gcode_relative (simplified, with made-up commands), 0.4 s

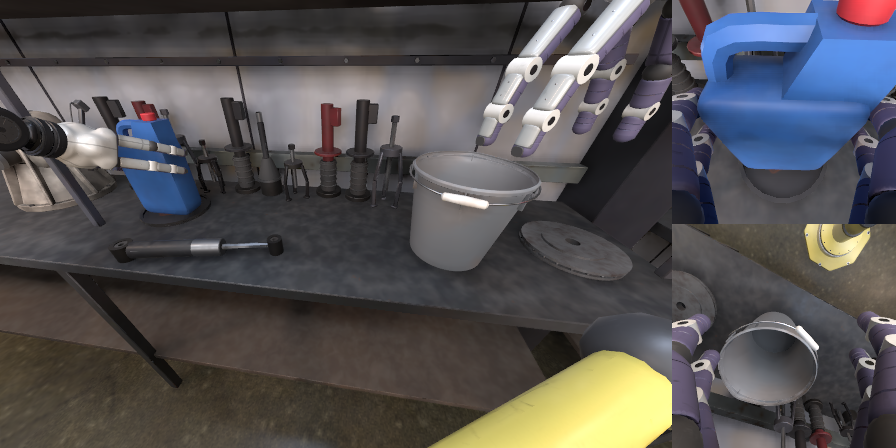R 386 -488 388, 0 0 -100, 0 100 0, 202, tips 29 -117 235, 29 116 235, -29 116 235, -29 -116 235. L 1079 316 214, 78 -41 -48, -46 -89 0, 202, tips 29 119 234, 29 -119 234, -29 -117 235, -29 117 235. Camera 154 -30 464, 78 -28 -56, -34 -94 0

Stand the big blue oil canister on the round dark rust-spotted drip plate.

T1 G91 G1 X-0.1 Y-0.1 Z0.0
T2 G91 G1 X-4.7 Y3.1 Z0.0 A0.0 B0.2 C0.0 S201.7
T2 M100 (thumb) 1.0 -0.2 0.2
T2 M100 (index) 0.0 1.1 0.4
